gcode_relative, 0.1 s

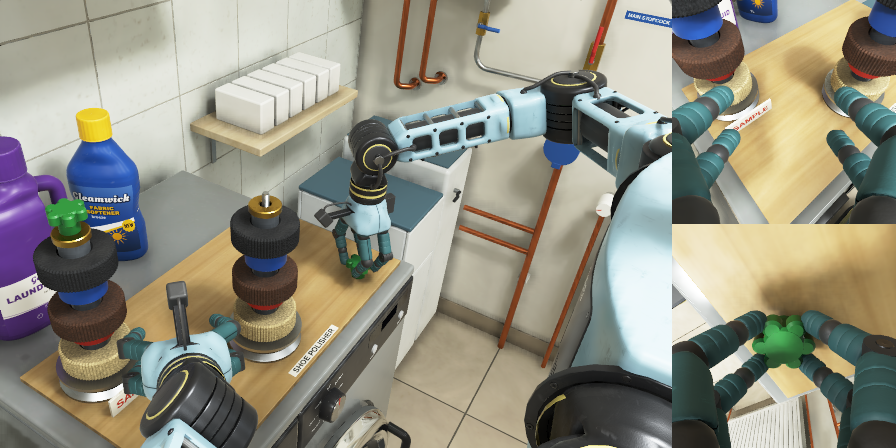R 473 -286 41, -1 0 -100, 88 -48 -1, 22, tips 19 -19 130, 19 19 130, -19 18 130, -19 -19 130. L 492 119 174, 66 -56 -50, -64 -77 0, 70, tips 19 43 131, 19 -43 131, -19 -43 131, -19 43 131. Base. Camera 130 452 678, 39 -72 -57, -85 -51 7

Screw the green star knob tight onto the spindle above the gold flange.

T1 G91 G1 X0.3 Y0.9 Z16.0 A0.0 B0.0 C0.5 S7.5
T2 G91 G1 X0.0 Y0.0 Z0.0 A0.0 B0.0 C0.0 S69.4
